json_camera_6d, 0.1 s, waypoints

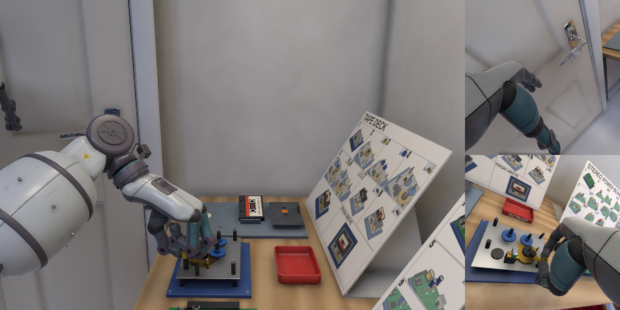R -87 190 686, 10 97 23, 91 1 -41, 0, tips 25 44 133, 28 71 135, 9 56 78. L -549 -57 840, 1 96 27, -31 25 -91, 119, tips 21 13 152, 30 -130 154, 6 -130 154. Camera 1215, -1 -96 -26
{"right": {"position": [-0.087, 0.190, 0.686], "rotation": [0.396, -0.250, 0.884, 0.913, 0.006, -0.407], "gripper": 0.000, "thumb": [0.025, 0.044, 0.133], "index": [0.028, 0.071, 0.135], "middle": [0.009, 0.056, 0.078]}, "left": {"position": [-0.549, -0.057, 0.840], "rotation": [0.949, 0.077, -0.304, -0.314, 0.254, -0.915], "gripper": 0.119, "thumb": [0.021, 0.013, 0.152], "index": [0.030, -0.130, 0.154], "middle": [0.006, -0.130, 0.154]}}

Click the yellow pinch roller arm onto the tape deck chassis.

{"right": {"position": [-0.087, 0.197, 0.688], "rotation": [0.396, -0.249, 0.884, 0.913, 0.008, -0.407], "gripper": 0.000, "thumb": [0.026, 0.049, 0.131], "index": [0.028, 0.065, 0.133], "middle": [0.009, 0.056, 0.079]}, "left": {"position": [-0.548, -0.058, 0.840], "rotation": [0.950, 0.079, -0.303, -0.313, 0.270, -0.911], "gripper": 0.119, "thumb": [0.021, 0.013, 0.152], "index": [0.030, -0.130, 0.154], "middle": [0.006, -0.130, 0.154]}}
